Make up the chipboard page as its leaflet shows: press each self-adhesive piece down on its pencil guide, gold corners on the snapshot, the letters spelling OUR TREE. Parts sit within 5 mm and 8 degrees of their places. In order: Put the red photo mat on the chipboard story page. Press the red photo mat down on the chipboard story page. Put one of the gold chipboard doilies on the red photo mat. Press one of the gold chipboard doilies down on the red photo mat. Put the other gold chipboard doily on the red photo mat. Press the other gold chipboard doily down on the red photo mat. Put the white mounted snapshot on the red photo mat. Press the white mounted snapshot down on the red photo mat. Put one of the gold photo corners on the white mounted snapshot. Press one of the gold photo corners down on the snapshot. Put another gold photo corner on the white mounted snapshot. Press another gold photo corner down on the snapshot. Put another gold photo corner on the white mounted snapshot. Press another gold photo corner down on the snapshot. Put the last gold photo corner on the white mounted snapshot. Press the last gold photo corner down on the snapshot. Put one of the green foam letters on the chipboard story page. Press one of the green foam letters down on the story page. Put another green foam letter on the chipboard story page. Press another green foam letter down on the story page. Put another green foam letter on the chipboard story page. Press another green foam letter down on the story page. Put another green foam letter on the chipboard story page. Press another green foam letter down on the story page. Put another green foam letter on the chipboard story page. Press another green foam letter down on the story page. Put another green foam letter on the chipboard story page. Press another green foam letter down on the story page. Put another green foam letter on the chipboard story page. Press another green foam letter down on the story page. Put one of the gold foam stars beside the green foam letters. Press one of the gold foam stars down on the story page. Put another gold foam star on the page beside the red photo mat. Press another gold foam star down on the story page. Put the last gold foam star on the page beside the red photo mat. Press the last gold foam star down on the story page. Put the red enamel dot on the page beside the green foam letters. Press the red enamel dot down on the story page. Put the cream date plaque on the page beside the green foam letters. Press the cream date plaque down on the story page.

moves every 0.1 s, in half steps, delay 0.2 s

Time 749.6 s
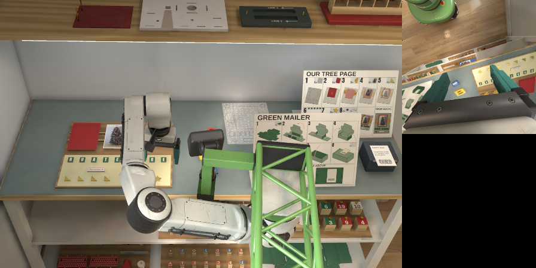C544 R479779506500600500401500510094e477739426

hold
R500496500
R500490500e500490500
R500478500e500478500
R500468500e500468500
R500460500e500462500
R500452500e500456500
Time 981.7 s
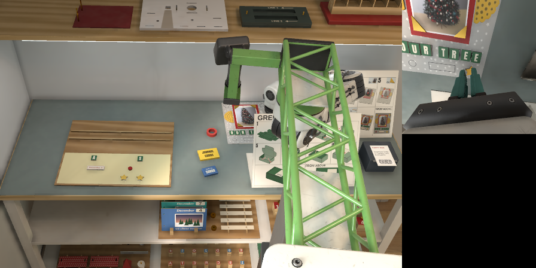C544 R584847617500600500591500541021e637747574

R376500558500474500500
R372498554500474500500
R371498546503474500500
R369498540503472500500
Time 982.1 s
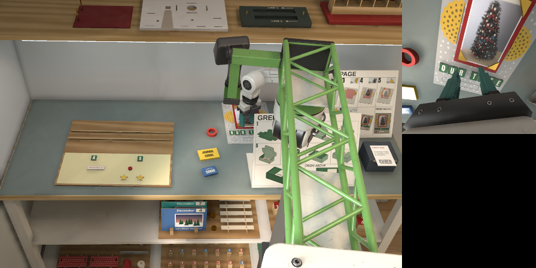C544 R559846630500600499583501556043e614751586

R367496532501470502500
R365494526500468500500
R364494513500468500500
R364494503503466500500
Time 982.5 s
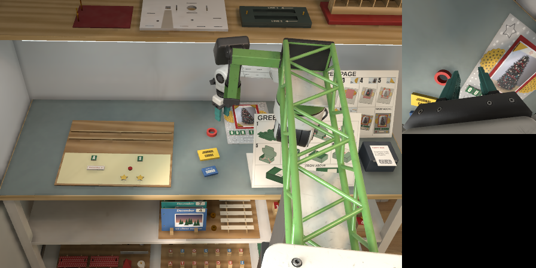C544 R531846638500600499569501572043e586754591

R367492489503466500500
R374490478501468502500
R401490476500474500500
R431494480501480502500
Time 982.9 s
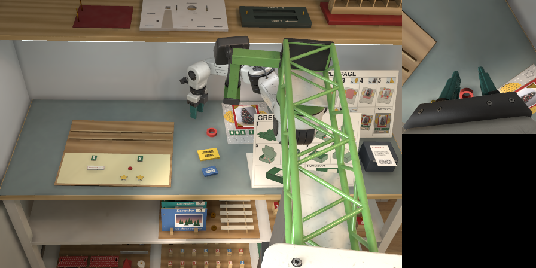C544 R503844638500600500549500587043e559757588

R464496489501490502500
hold
hold
hold
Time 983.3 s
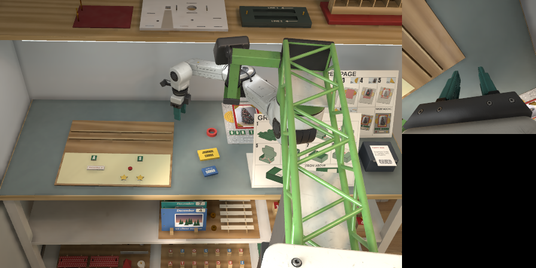C544 R490843635500600500539500592043e551757586

R500500500
hold
B500506500
B499517500
B497529500
B496538500
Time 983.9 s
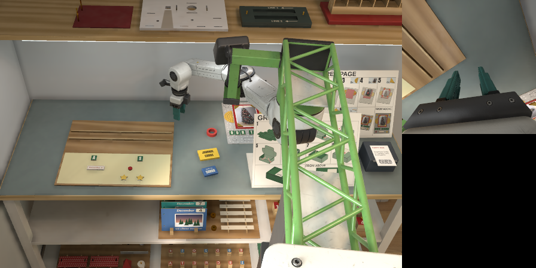C544 R489843635499600500539500592043e548757586

B496543500
B497544500
B497543500
B497538500
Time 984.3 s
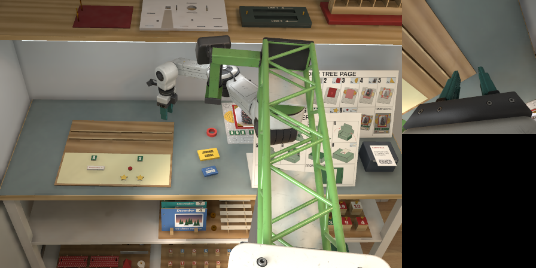C544 R471843635499600500539500592043e529757586

B497530500
B498519500
hold
hold
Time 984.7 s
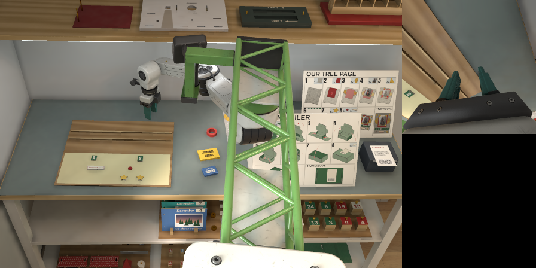C544 R456843635500600500539500592043e516757586

hold
hold
hold
hold
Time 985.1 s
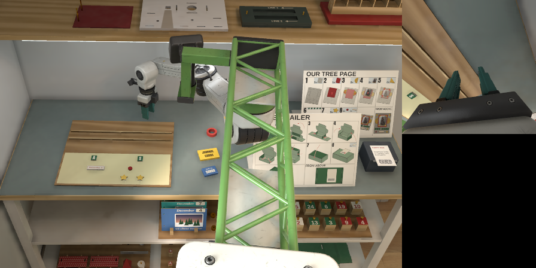C544 R455843635500600500539500592043e516757586

R486500468500480500500
R470498434500460500500
R455498401500440500500
R449498381500428500500
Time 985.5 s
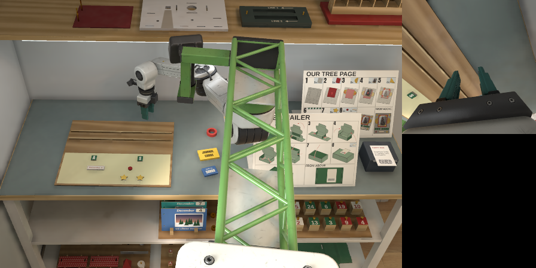C544 R453844631500600500530500595043e518756587

R445500368500420500500
R448500365500418500500
R456500364500420500500
R464500362499420498500
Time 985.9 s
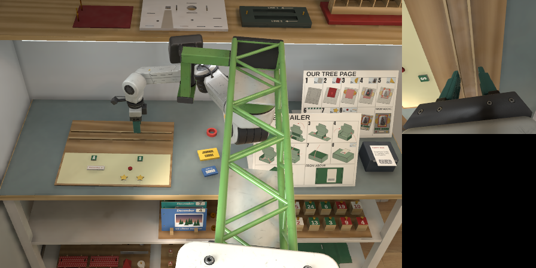C544 R442843606500600500478500598043e516753587

R475500359499420498500
R484498358498422501500
R497498361498426501500
R509500369499434498500
